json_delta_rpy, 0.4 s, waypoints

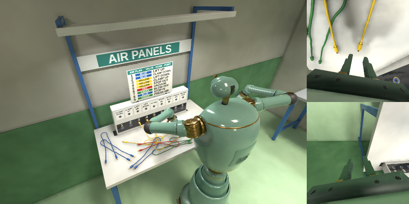R 327 -496 207, 41 12 -91, -26 97 1, 31. L 459 94 73, 9 -42 -90, 98 22 -1, 31. Base. Camera -470 731 1079, 76 -34 -55, -43 -90 -4

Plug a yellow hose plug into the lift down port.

{"right": {"position": {"x": 0.2, "y": 0.0, "z": 0.0}}, "left": {"position": {"x": 2.0, "y": 2.0, "z": -58.4}, "rotation": {"roll": -0.4, "pitch": -0.2, "yaw": 0.5}}, "base": {"forward": 0.1, "left": 0.0, "turn_left": 0.0}}
